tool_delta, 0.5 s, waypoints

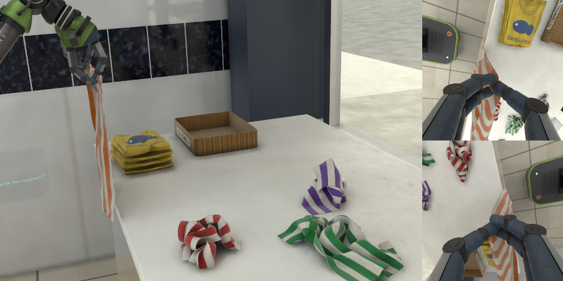R -304 244 1322, 20 98 7, -97 20 -13, 0, tips 0 1 143, 12 4 143, -12 9 147. L -390 244 1581, 19 98 6, 86 -20 46, 0, tips 0 7 145, 12 -4 146, -12 -5 147. Base. Camera 644, -2 30 95, 100 5 0

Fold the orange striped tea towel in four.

R501504497500500500501t500518489i500491495m500479489 L501496497500500500500t500477486i500518490m500519490 B500500500
